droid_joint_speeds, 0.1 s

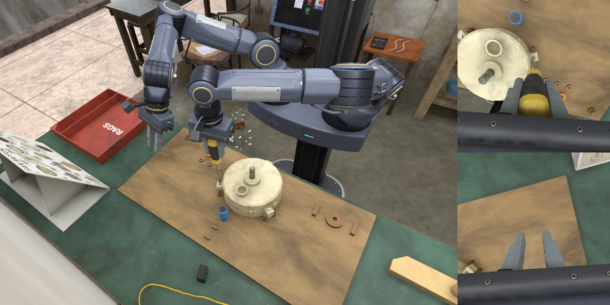R joints 48 51 75 91 98 -75 48, 570 -289 1045, 34 -6 -94, -17 -99 0, 24. L joints -15 65 51 59 123 -92 72, 514 -97 1072, 0 0 -100, 20 -98 0, 29. Torso joints 576. Base. Camera 917 270 1673, -52 -41 -75, -56 83 -7

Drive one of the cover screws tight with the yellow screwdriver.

[0.00, 0.00, 0.00, 0.00, 0.00, 0.00, 0.00, 0.78, -0.03, -0.06, -0.11, 0.06, 0.07, 0.07, 2.22, 1.00, -0.002, 0.000, 0.000, 0.00]
